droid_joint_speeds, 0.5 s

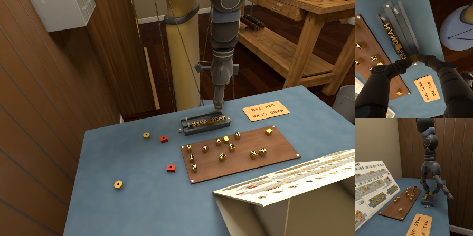R joints -12 108 -55 127 -23 -17 11, 245 -632 83, 0 0 -100, -13 99 0, 64, tips 0 -16 176, 15 16 178, -15 125 156. Torso joints 884. Base. Camera 353 -1179 528, -34 65 -68, 92 38 -10

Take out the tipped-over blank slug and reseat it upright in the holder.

[-0.01, -0.04, -0.01, -0.02, 0.01, -0.03, -0.03, 0.68, 0.000, 0.000, 0.000, 0.000, 0.000, 0.000, 0.000, 0.000, 0.000, 0.000, 0.000, 0.000, 0.000]
